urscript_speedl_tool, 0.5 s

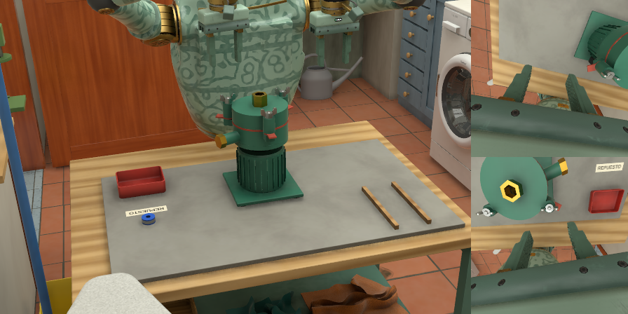R -44 489 1505, 0 100 1, -92 0 -39, 54. L 221 519 1557, 0 100 1, -97 0 -25, 54. Base. Camera 836, -2 45 89, 100 4 0

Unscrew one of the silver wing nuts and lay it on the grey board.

speedl(in_tool([0.018, 0.002, 0.035, 0.00, 0.00, 2.04]), a=5) # right
rq_move(129) # right
speedl(in_tool([0.006, 0.041, 0.026, 0.01, 0.01, 2.08]), a=5) # left
rq_move(130) # left
set_base([0.000, 0.000, 0.000])
